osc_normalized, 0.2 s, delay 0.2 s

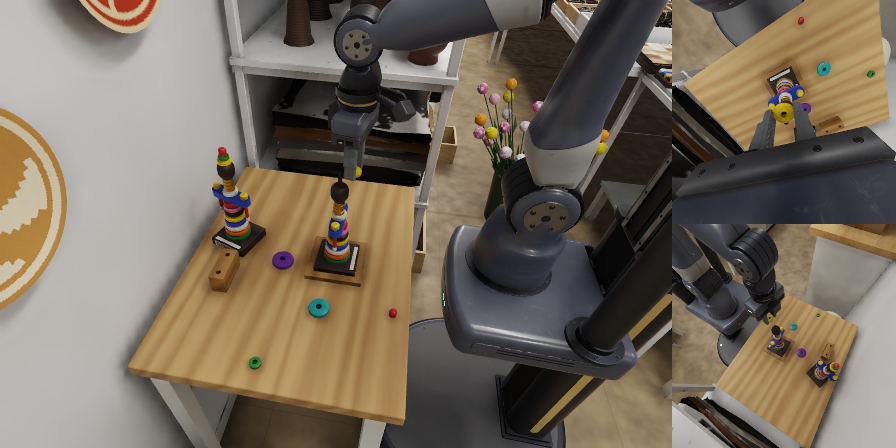R 381 -5 270, 0 0 -100, 17 99 0, 28. Base. Camera 310 577 677, 12 -72 -68, -98 -19 2

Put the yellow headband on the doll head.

[0.016, -0.006, -0.001, 0.000, 0.000, 0.000, 0.66, 0.000, 0.000, 0.000]
